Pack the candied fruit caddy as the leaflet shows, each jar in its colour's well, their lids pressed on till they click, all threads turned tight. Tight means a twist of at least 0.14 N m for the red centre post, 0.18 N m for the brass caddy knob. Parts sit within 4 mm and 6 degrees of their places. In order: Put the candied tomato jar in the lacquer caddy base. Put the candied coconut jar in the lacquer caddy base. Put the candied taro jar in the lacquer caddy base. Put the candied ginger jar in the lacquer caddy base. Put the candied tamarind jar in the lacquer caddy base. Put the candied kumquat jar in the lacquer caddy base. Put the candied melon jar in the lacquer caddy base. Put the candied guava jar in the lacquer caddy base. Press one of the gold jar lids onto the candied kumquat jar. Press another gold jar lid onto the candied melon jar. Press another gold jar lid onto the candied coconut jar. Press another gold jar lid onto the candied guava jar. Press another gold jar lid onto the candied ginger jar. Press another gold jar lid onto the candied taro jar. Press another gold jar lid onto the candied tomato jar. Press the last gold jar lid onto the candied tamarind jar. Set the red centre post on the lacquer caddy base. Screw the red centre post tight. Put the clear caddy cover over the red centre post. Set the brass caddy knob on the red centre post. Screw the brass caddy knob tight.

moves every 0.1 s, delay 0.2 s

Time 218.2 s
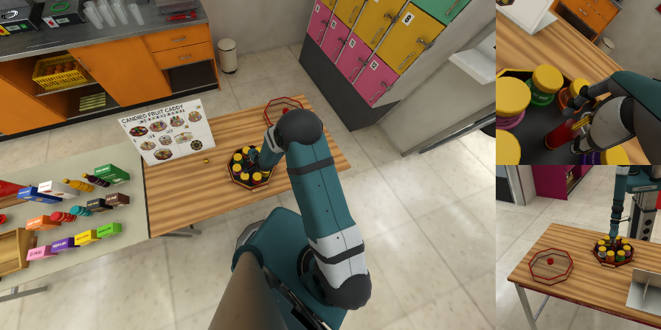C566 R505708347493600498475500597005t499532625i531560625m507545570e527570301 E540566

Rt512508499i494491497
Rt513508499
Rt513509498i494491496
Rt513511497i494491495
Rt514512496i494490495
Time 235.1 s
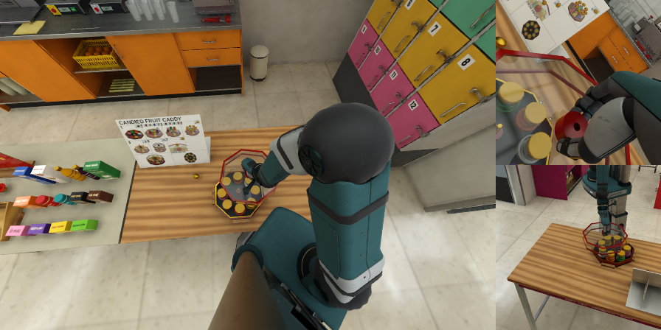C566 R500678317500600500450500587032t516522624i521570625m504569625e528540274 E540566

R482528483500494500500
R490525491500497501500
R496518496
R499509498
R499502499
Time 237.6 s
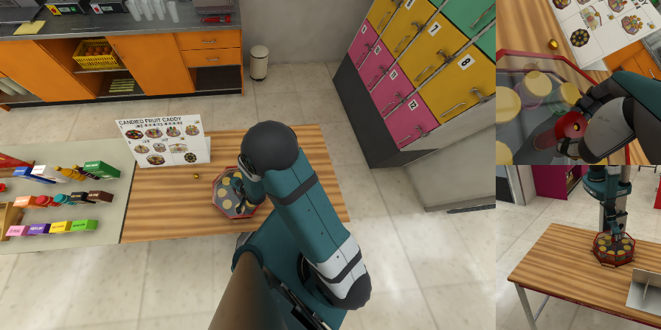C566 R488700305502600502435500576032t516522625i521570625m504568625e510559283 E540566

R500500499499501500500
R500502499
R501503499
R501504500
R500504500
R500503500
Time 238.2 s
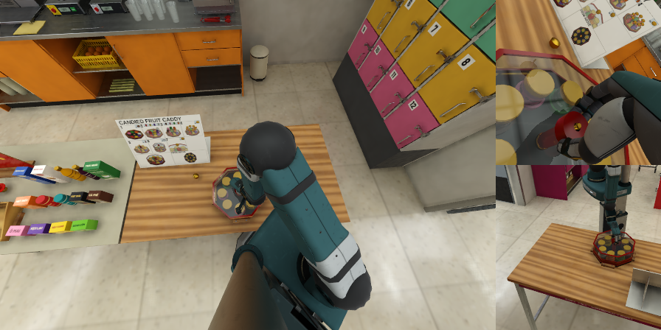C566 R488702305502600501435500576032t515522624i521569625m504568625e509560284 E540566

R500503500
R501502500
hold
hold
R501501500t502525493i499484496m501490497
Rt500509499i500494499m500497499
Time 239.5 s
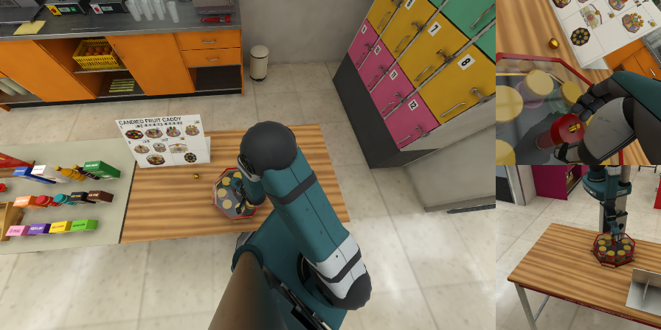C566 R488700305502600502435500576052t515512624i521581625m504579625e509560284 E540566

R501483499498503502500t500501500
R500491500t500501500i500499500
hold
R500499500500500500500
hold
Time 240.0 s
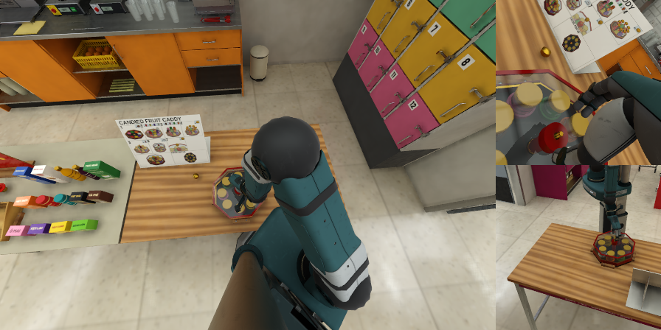C566 R488691305500600500438500578059t515510624i521583625m504584625e514550278 E540566

hold
Rt500498501i499503501m500495498
Rt500491501i497511501m500481489
Rt500484500i495517500m501464470
Rt500482498i495516498m502469461
Rt500487498i497510497m502482464
Rm501495479
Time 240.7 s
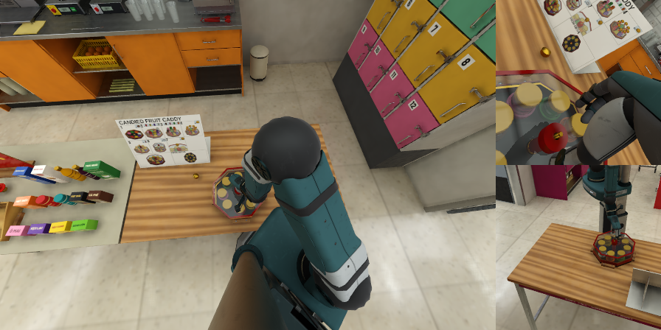C566 R488690305500600500438500578062t515501625i518596626m505561612e514550278 E540566

hold
Rm500500497
R500499501t500505501i500494500
R496494503t500516501i500488500
R489489505500499501500t500515501i500488500
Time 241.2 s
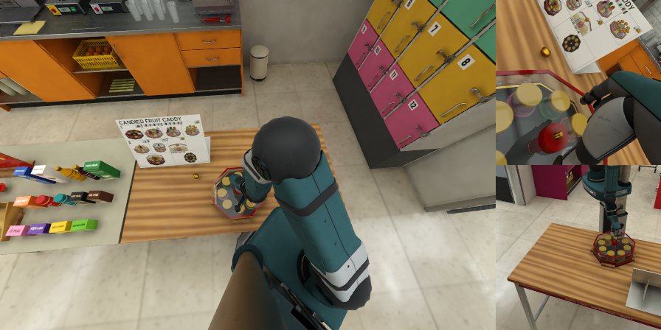C566 R488690305500600500438500578070t515488623i515602625m506544575e514550278 E540566

R474495511500497501500t500512500i500489500
R459504517500495500500t500511500i500494500
R451511520500494500500t500505500i500495500
R449514521500494500500t500505500i500496500
R450515520500495500500t500502500
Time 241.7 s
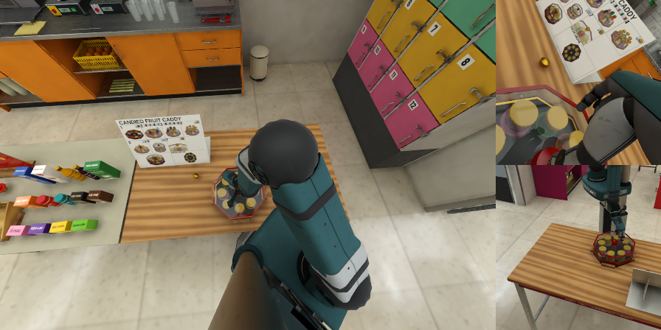C566 R477689310500600500435500576043t515507624i515586625m506544575e512550276 E540566

R450515520500496501500t501512499i501488499m500500498
R450516520500496501500t500503500i500495500m500500499
R449516520500496500500t500499500i499502500m500499500
R450516520501496501500m500500501
R451518520501496501500
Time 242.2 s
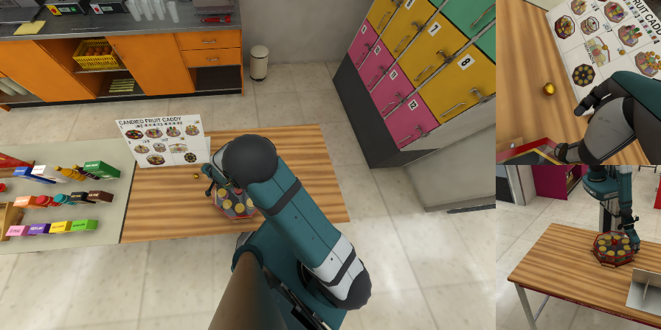C566 R451697321500600499428501569028t515517624i516575625m506544573e500564279 E540566

R454522519
R460526517500498501500
R474526511
R488523505501499501500
R496514501
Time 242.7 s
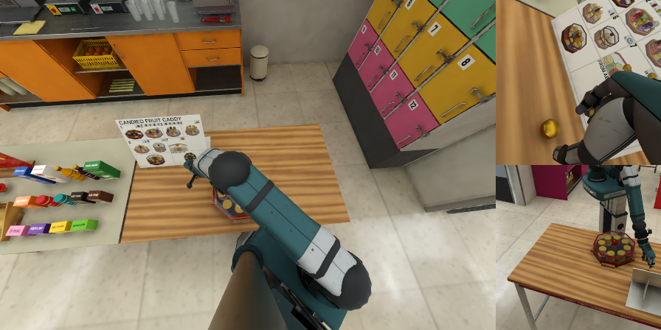C566 R426708331500600499424501565035t515513624i515581625m506544574e491584282 E540566

hold
hold
hold
R503508499t500506500i500495500
R504516498
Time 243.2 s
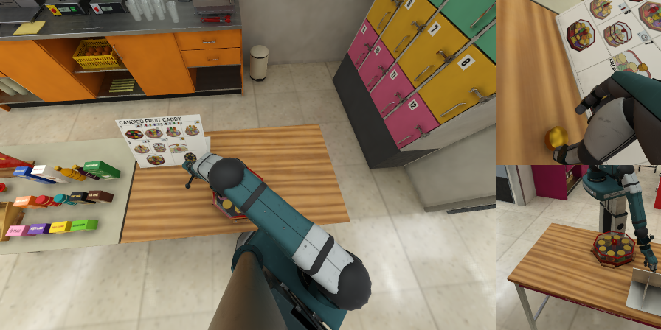C566 R423714332500600500424500564035t515513624i515581625m506544574e489592282 E540566

R503518498t500506500i500495500
R501514499t500504500i500495500
R501509499t500504500i500495500
R501505500t500504500i500495500
R500502500t500504500i500495500
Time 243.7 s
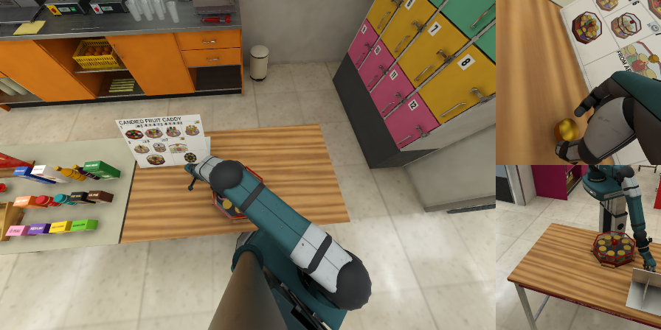C566 R424721332500600500424500565025t515519624i515575625m506544574e488597283 E540566

Rt500504500i500495500
Rt500504500i500495500
Rt500501500i500495500
Rt500503499i501497499
Rt500508498i501492498m500500498
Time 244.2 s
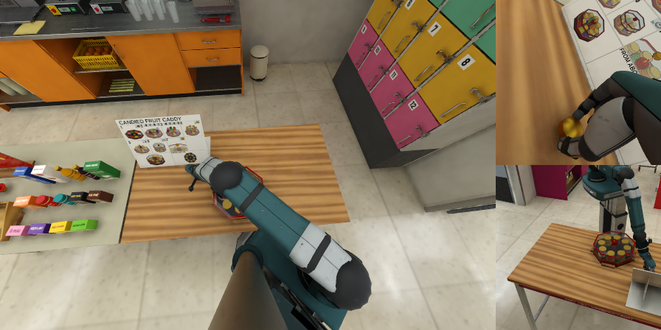C566 R424722332500600500424500565017t515524625i515568626m506544574e488598283 E540566

Rt501513497i502488497m500500497
Rt501513497m500500497
R500498500t501514497i501488497m500500497
R500496500m500500497
R500489500m500500497
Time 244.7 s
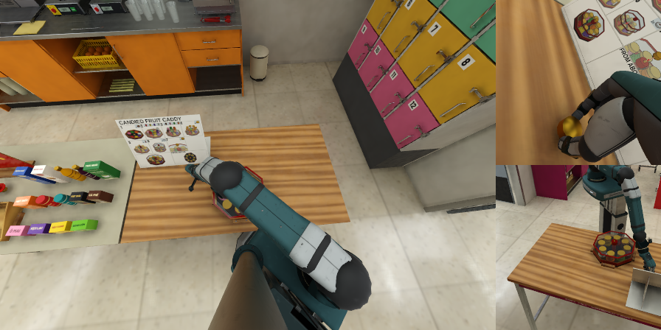C566 R424722332500600500424500565015t515525624i516567625m506544571e488598283 E540566

R501480500m500500497
R502466499
R504456498m500500497
R509451496
R515451494500501500500i502487497m500500497
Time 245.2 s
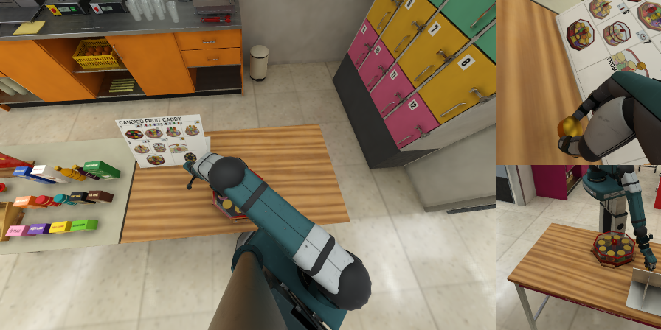C566 R424711332499600500424499565015t515526624i515567625m506544567e489590282 E540566

R523455491
R531462487499502499500
R540475484499503499500t501513497m500501499
R545487482499503499500
R548496480500504499500
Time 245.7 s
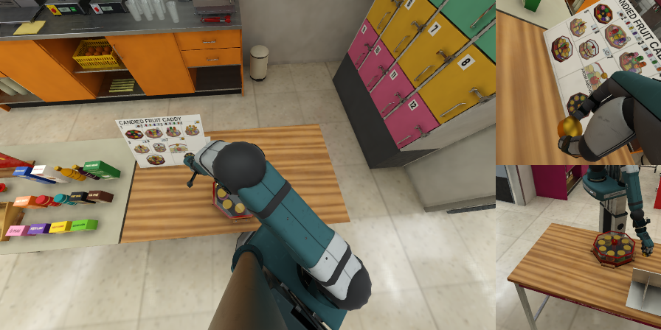C566 R436689327499600500425499566015t515526624i515567626m506544563e497566278 E540566

R549499480500504500500
R550500480500504500500
R549500481499505499500
R549500481499505499500
R549501481500505499500
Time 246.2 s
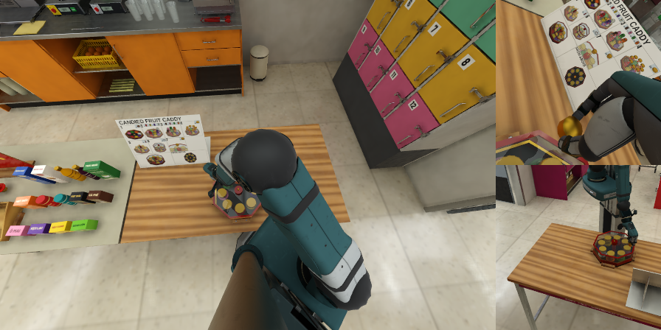C566 R461687316499600501430499572015t515526624i515567626m506545563e507553275 E540566

R548504481500506499500
R544506483500506500500
R531510488500504499500
R518513494499502499500
R507510498
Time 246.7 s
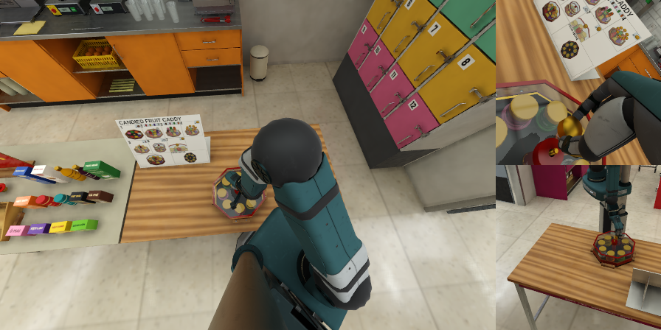C566 R485689307499600501438499578015t515526624i515567626m506545563e514549276 E540566

hold
R501500501500500500500
hold
hold
hold
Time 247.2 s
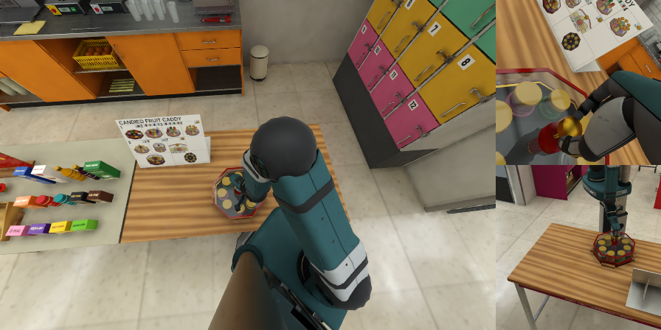C566 R488692306500600500439500579015t515526624i515567626m506545563e514551279 E540566

R500499499
hold
R500499499
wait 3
R501500499
R501501499
R501502500
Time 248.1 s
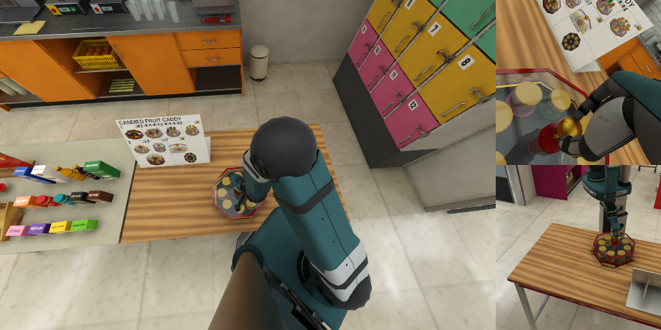C566 R488692306500600500438500579015t515526624i515567626m506545563e514551279 E540566

R500504500
R500505500
R500505500
R500505500
R500505499
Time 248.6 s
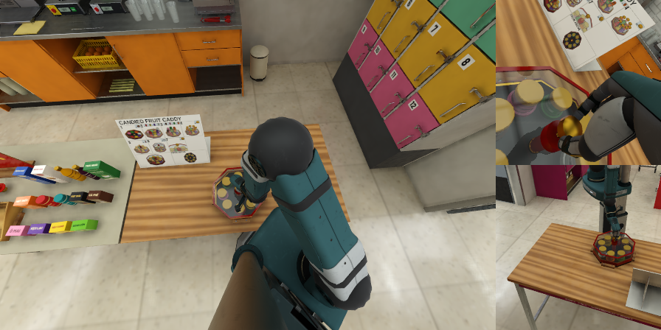C566 R488694305500600500439500579015t515526624i515567626m506545563e513553280 E540566

R500504499
hold
R501500500
hold
hold
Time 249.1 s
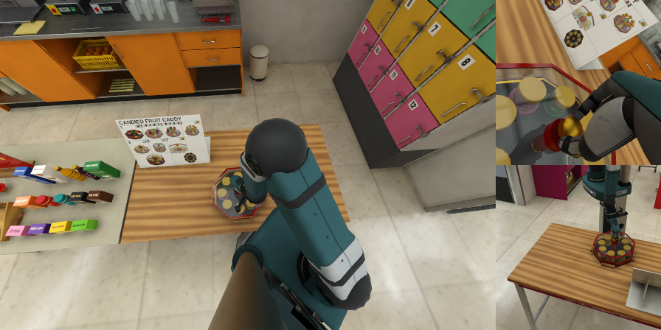C566 R488696305500600500438500579015t515526624i515567626m506545563e512555281 E540566

R500500499
hold
R501500499
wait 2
Ri502488497m500500501
Rt500500499i500500499m500500502
Rt500495500i500505500
Rt495496500i504503500m500500503
Rt489499500i511500500
Rt484505500i516495500m500500502
Rt485508500i514492500m500500502
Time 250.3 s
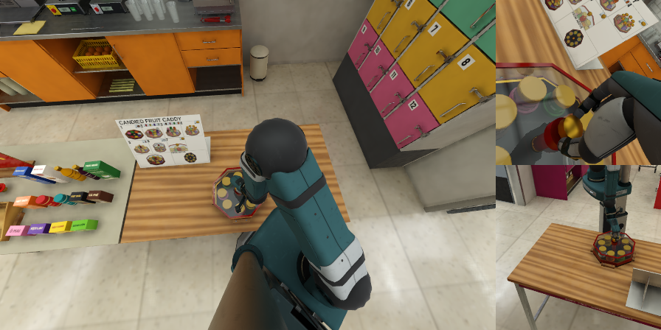C566 R488696305500600500439500579020t514523624i516571626m506545565e512555281 E540566

Rt493509500i506491500
Rt503512500i497489499
Rt510514499i492486497
Rt513509500m500500501
Ri494490496
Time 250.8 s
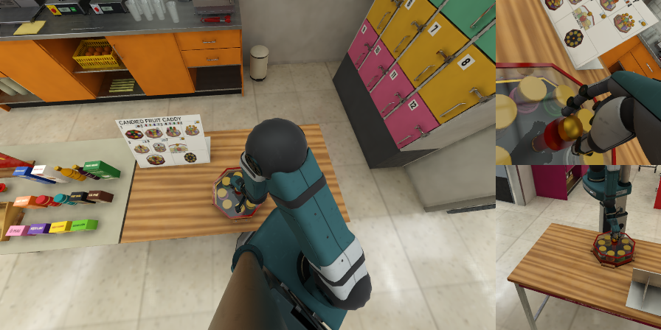C566 R488696305500600500438500579005t498532624i532561626m506545568e512555281 E540566

Rt512508499i493490496
Rt513508498
Rt513509497i492489495
Rt513510497i492489495
Rt513512496i493488495
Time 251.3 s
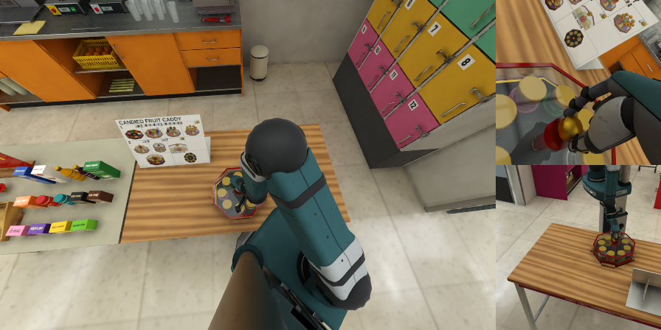C566 R488696305500600500438500579008t503531625i528563626m506545569e512555281 E540566

Rt512513496i494487496
Ri496486496m500500501
Rt504499500i496500500
Rt502497500i498502500
Rt501495500i499504500
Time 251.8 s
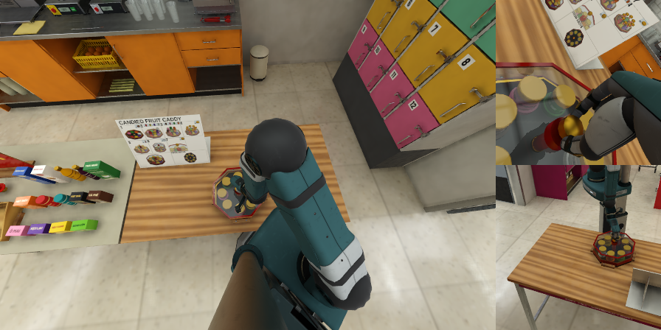C566 R488696305500600500438500579014t513527625i517567626m506545569e512555281 E540566

R500499500t498496500i502503500
Rt492499500i509501500
Rt485504500i514496500
Rt484508499i515492499
R501500500t490509499i509492499
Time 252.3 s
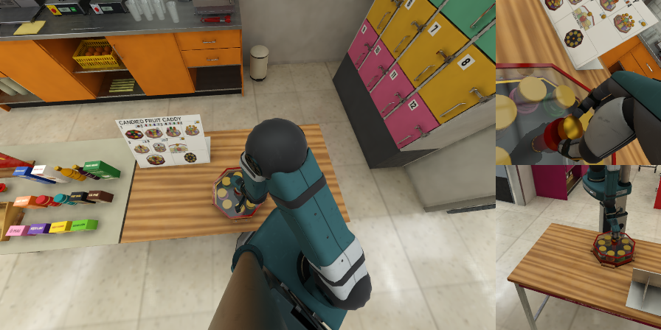C566 R488696305500600500438500579021t512522625i518571626m506545570e512555281 E540566

Rt500510500i501491499
Rt508513500i494488498
Rt511514499i492486496
Rt512508500i494489497
Rt512508499i494490496
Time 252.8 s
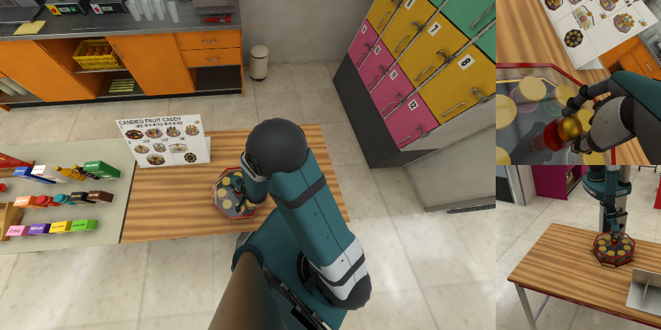C566 R488696305500600500439500579005t499533625i531561626m506545570e512555281 E540566

Rt513508499i493490496
Rt513509498i492490496
Rt513510497i492489496
R500500499t513511496i492488495
Rt513512496
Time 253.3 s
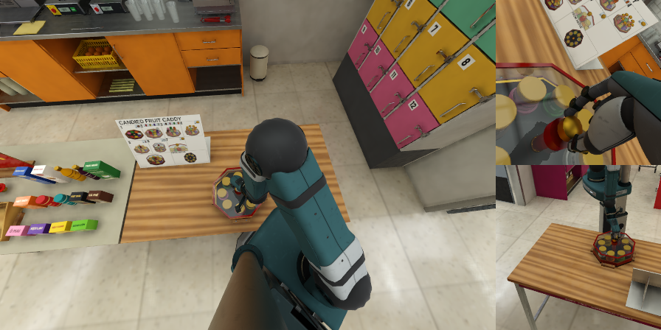C566 R488696305500600500438500579009t503530625i527564626m506545570e512555281 E540566

Rt512514496i495486496
hold
Rt504498500i497501500
R500499500t502495500i499504500
Rt500495500i500504500
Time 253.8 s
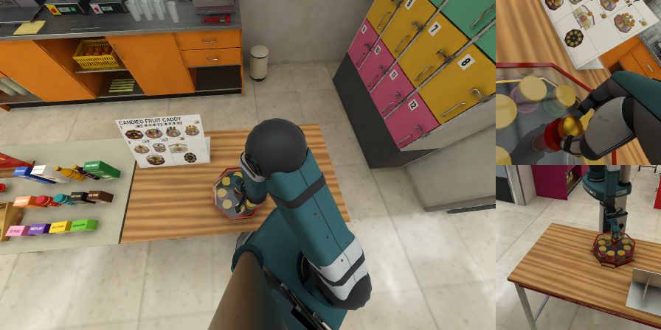C566 R488696305500600500438500579014t513527625i516568626m506545570e512555281 E540566

Rt495497500i506502500
Rt487501500i512498500
Rt484506500i516493500
Rt486509499i513492499
Rt496510500i505491499
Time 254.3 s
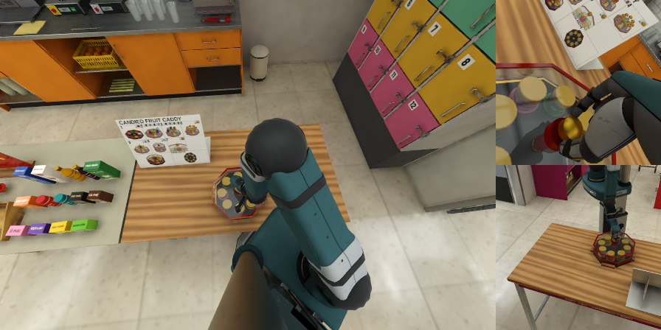C566 R488696305500600500438500579021t509522625i521571626m506545570e512555281 E540566

Rt505512500i496489498
Rt511514499i492486497
Rt512509499i493489497
Rt512508499
Rt512508499i493490496
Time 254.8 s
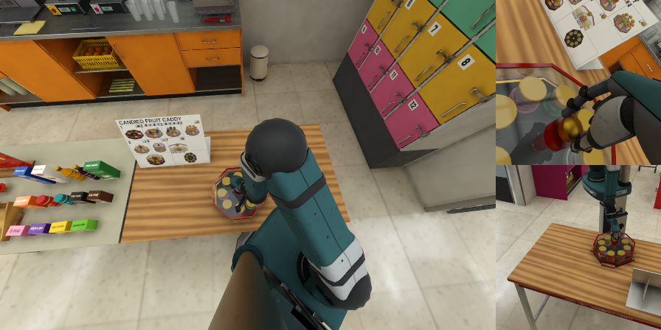C566 R488696305500600500438500579004t499533625i531560626m506545570e512555281 E540566

Rt513509498i493490496
Rt513510497i492490495
Rt514511496i492490495
Rt513512496i492489495
Rt512514496i494487496
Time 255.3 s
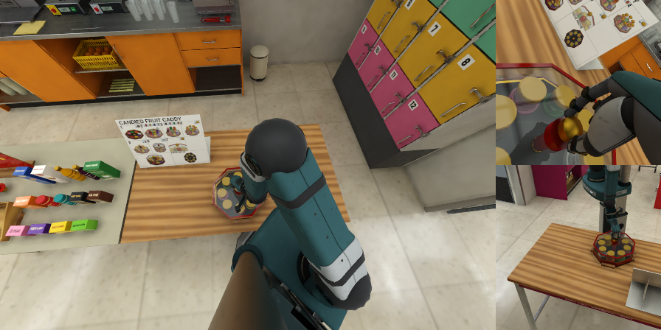C566 R488696305500600500438500579010t504529625i526563626m506545570e512555281 E540566

Rt510515496i496486496
Rt504500500i497501500
Rt502497500i499503500
Rt501495500i500504500
Rt497497500i503503500
